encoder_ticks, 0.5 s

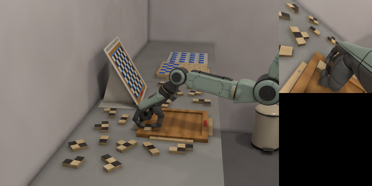R joints 26 14 84 9 -62 -16, 630 -213 19, -1 0 -100, 98 -21 -1, 12, tips 23 35 129, 24 78 132, 8 54 76, -14 51 67. Torso joints 785. Base. Camera 693 1118 660, -2 -94 -34, -100 2 0
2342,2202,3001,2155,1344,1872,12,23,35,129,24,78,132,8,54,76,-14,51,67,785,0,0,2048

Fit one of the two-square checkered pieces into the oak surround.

2338,2206,2994,2152,1347,1875,10,23,34,129,24,78,132,8,53,76,-14,51,67,785,0,0,2048
